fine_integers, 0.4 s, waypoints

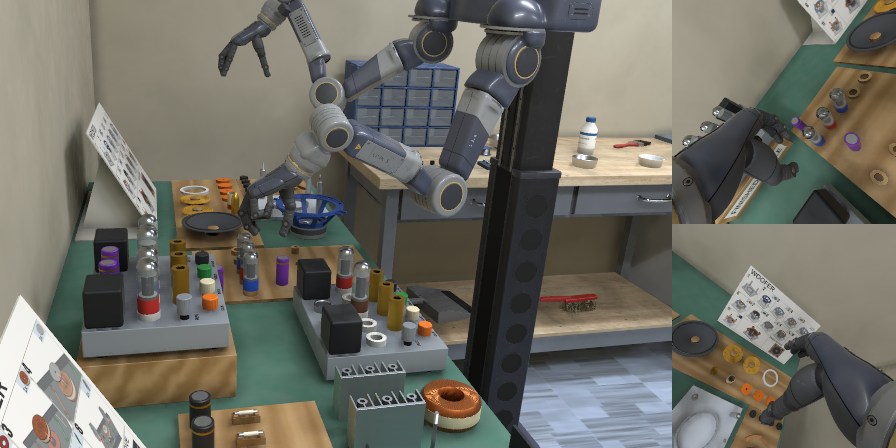R 541 -376 375, 0 0 -100, 100 0 0, 96, tips 15 -12 123, 21 106 124, 4 106 125, -13 107 122, -28 104 102. L 572 268 157, -1 0 -100, -92 39 1, 38, tips 15 -20 125, 24 -73 125, 6 -74 125, -10 -40 66, -21 -39 60. Base. Camera 774 1481 595, -25 -91 -33, -97 25 6
54064,-37627,37495,22214,22209,-46,9600,1497,-1204,12307,2111,10564,12424,396,10632,12533,-1253,10667,12163,-2814,10435,10223,57192,26790,15723,17253,-26174,-123,3835,1534,-2019,12462,2384,-7335,12510,629,-7372,12519,-962,-4015,6618,-2139,-3914,5961,0,0,0

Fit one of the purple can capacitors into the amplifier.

54053,-37639,37487,22216,22213,-35,9600,1492,-1200,12307,2112,10562,12425,393,10631,12533,-1256,10666,12164,-2816,10434,10224,64718,22861,13023,14088,-28052,-7,3813,1545,-2004,12464,2381,-7341,12507,624,-7340,12514,-966,-4019,6557,-2121,-3916,5969,0,-2,-4
